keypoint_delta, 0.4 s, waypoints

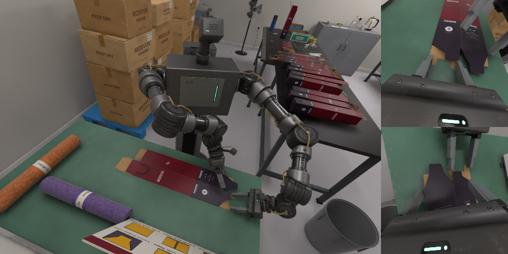R 227 740 456, 36 78 -50, -28 -42 -86, 110. L 269 771 358, -82 51 27, 31 0 95, 56. Base. Camera 786, 6 68 73, 100 -9 0

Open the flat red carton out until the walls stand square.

R494477471506496522502518513 L500511500502503500502504500 B500500500
